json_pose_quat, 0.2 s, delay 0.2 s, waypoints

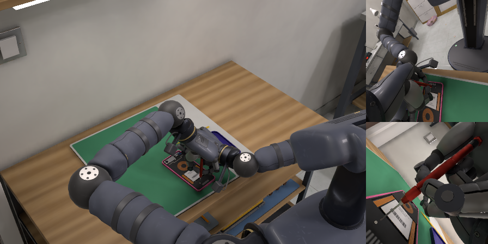R 608 68 836, 73 24 -64, 46 51 73, 0, tips 35 65 102, 20 42 63, 5 40 64, -10 38 59, -22 37 55. L 469 71 855, 5 4 -100, 53 85 6, 0, tips 18 -34 107, 19 -54 108, 7 -45 63, -10 -43 56, -22 -42 51. Base. Camera -283 470 1796, 69 -31 -66, -39 -92 2
{"right": {"position": [0.608, 0.068, 0.836], "rotation": [0.306, 0.395, 0.814, 0.297], "gripper": 0.000, "thumb": [0.035, 0.065, 0.102], "index": [0.020, 0.042, 0.063], "middle": [0.005, 0.040, 0.064], "ring": [-0.010, 0.038, 0.059], "little": [-0.022, 0.037, 0.055]}, "left": {"position": [0.469, 0.071, 0.855], "rotation": [0.019, 0.275, 0.961, 0.024], "gripper": 0.000, "thumb": [0.018, -0.034, 0.107], "index": [0.019, -0.054, 0.108], "middle": [0.007, -0.045, 0.063], "ring": [-0.010, -0.043, 0.056], "little": [-0.022, -0.042, 0.051]}, "base": [0.000, 0.000, 0.000]}

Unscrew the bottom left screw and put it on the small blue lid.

{"right": {"position": [0.608, 0.068, 0.837], "rotation": [0.308, 0.393, 0.814, 0.297], "index": [0.020, 0.042, 0.064], "little": [-0.022, 0.037, 0.056]}, "left": {"position": [0.469, 0.071, 0.854], "rotation": [0.020, 0.272, 0.962, 0.022], "thumb": [0.017, -0.036, 0.104], "index": [0.020, -0.049, 0.105], "ring": [-0.010, -0.042, 0.058], "little": [-0.022, -0.042, 0.052]}, "base": [0.000, 0.000, -0.001]}
